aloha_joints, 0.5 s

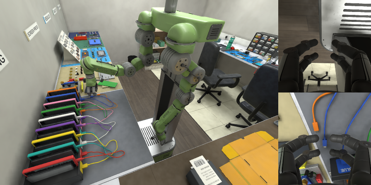R joints -7 -10 64 62 64 -153 -5, 505 -150 862, 3 -1 -100, 25 97 0, 20, tips 19 -18 131, 18 18 130, -18 18 131, -18 -18 130. L joints 0 -55 42 48 164 59 -106, 18 198 462, -27 0 -96, 0 -100 0, 30, tips 18 23 147, 18 -23 147, -18 -23 147, -18 23 147. Torso joints 657. Base. Camera 457 675 1495, -29 -72 -63, -94 35 4
[0.001, -0.968, 0.739, 0.840, 2.866, 1.029, -1.845, 0.24, 0.018, 0.023, 0.147, 0.018, -0.023, 0.147, -0.018, -0.023, 0.147, -0.018, 0.023, 0.147, -0.119, -0.169, 1.122, 1.081, 1.108, -2.669, -0.086, 0.16, 0.019, -0.018, 0.131, 0.018, 0.018, 0.130, -0.018, 0.018, 0.131, -0.018, -0.018, 0.130, 0.657, 0.000, 0.000, 0.000]

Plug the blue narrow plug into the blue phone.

[0.000, -0.947, 0.702, 0.859, 2.865, 1.032, -1.845, 0.24, 0.018, 0.023, 0.146, 0.018, -0.023, 0.147, -0.018, -0.023, 0.147, -0.018, 0.023, 0.147, -0.079, -0.017, 1.143, 0.716, 1.232, -2.719, -0.053, 0.16, 0.019, -0.019, 0.131, 0.018, 0.018, 0.130, -0.018, 0.018, 0.130, -0.018, -0.018, 0.131, 0.659, 0.000, 0.000, 0.000]
